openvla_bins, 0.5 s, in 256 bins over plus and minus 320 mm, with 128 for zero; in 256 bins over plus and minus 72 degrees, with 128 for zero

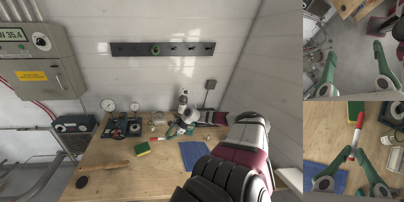R 106 224 642, -53 73 43, -12 -56 82, 14. L -357 193 -86, 0 62 79, 95 25 -20, 100. Head -48 31. Camera 1522, 0 -86 -51

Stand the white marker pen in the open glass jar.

120 113 140 147 115 108 15 128 128 128 128 128 128 255 128 128
